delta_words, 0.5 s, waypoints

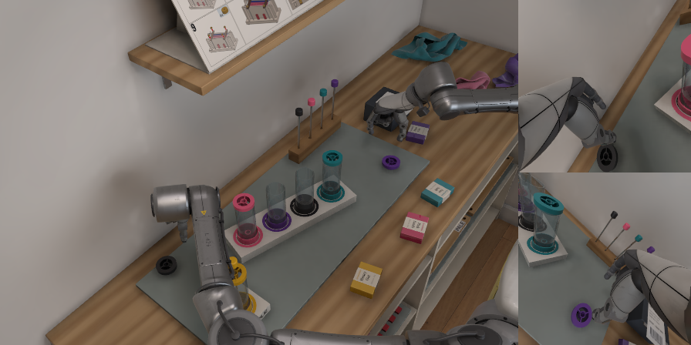R 308 949 1124, 0 100 0, -87 0 49, 45, tips 12 9 134, 16 93 136, 7 47 80, -11 43 71. L -258 977 828, 0 100 0, 34 0 -94, 34, tips 13 -16 135, 16 -86 136, 7 -47 80, -11 -44 71. Base. Camera 1084, -4 69 72, 100 6 0

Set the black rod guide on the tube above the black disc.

R right 0t500500500i500500500m500500500r500500499 L left 45 down 44 near 56 open 10t499507499i500493499m500500499r500500500 B500500500
